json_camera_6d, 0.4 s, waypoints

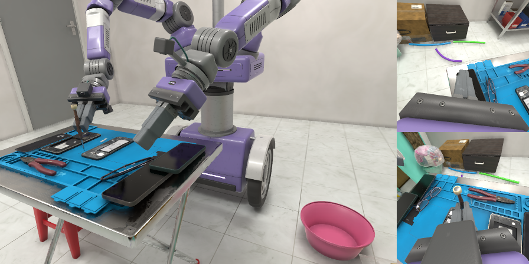R -306 -17 615, 4 80 -60, -100 4 0, 7. L -93 14 403, -56 80 -23, -65 -24 72, 0. Camera 272, -4 -94 -35
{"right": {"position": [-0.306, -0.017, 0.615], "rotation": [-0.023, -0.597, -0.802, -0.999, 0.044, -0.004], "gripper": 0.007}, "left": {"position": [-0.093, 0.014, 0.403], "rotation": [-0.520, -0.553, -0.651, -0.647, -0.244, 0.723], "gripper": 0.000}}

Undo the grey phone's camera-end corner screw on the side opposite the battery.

{"right": {"position": [-0.306, -0.018, 0.614], "rotation": [-0.026, -0.600, -0.800, -0.999, 0.041, 0.002], "gripper": 0.000}, "left": {"position": [-0.093, 0.014, 0.403], "rotation": [-0.514, -0.559, -0.651, -0.649, -0.243, 0.721], "gripper": 0.000}}
